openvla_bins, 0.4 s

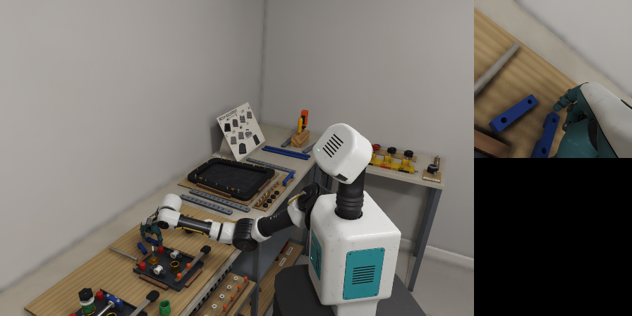R -353 338 1510, -2 91 42, -85 -23 47, 52, tips 15 1 124, 15 92 125, 6 44 74, -10 40 66, -21 39 60. Base. Camera 1773, 2 -91 -42

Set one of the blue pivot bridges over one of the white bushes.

128 128 128 128 128 128 119 128 131 128 128 123 128 128 128 128 128 128 128 128 128 128 128 128 128
